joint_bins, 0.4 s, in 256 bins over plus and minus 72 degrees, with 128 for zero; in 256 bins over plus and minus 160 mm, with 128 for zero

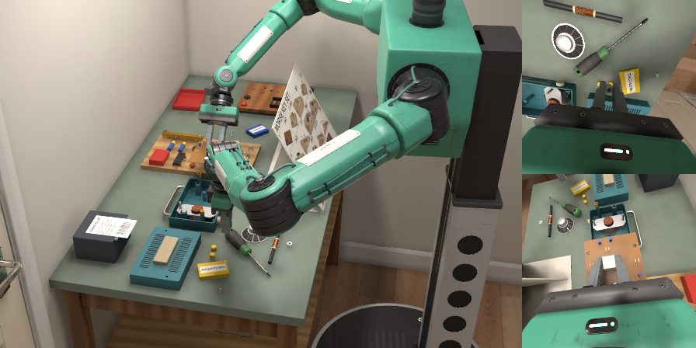R joints 84 48 -116 94 134 -32 107, 597 -161 132, 7 70 -71, 99 -11 0, 23. L joints 75 42 -100 109 72 -74 64, 514 174 104, 1 0 -100, 11 99 0, 13. Torso joints 763. Base. Camera 278 1639 1245, 8 -83 -55, -99 -10 0

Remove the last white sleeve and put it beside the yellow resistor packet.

128 128 128 128 128 128 128 0 120 138 124 133 118 135 127 0 128 128 128 128
